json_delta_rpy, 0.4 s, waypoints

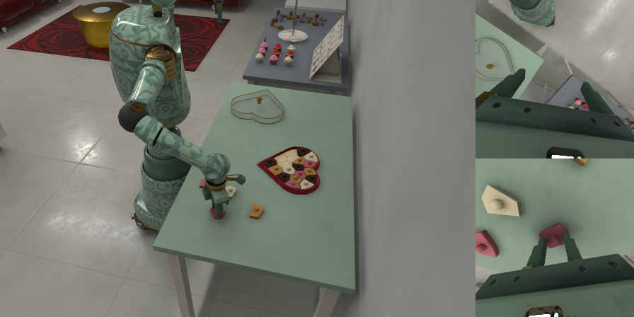R 207 -665 898, -1 1 -100, 24 -97 -1, 33. L 334 299 1220, 0 0 -100, 0 100 0, 110. Base. Camera 149 -1448 1842, 12 73 -67, 99 -16 1

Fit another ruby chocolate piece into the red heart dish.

{"right": {"position": {"x": 1.4, "y": 0.2, "z": 2.9}, "rotation": {"roll": -0.1, "pitch": -0.1, "yaw": 0.1}, "grip": 0.00}, "left": {"position": {"x": 0.1, "y": 0.2, "z": -0.1}}}
